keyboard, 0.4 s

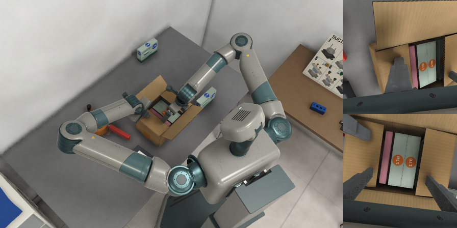R 124 1423 862, -19 97 17, 65 -1 76, 128. L -6 1436 846, 27 91 32, 59 -42 69, 0. Base. Camera 1574, 7 86 51, 100 -8 0

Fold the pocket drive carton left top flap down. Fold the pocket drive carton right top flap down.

R> f2
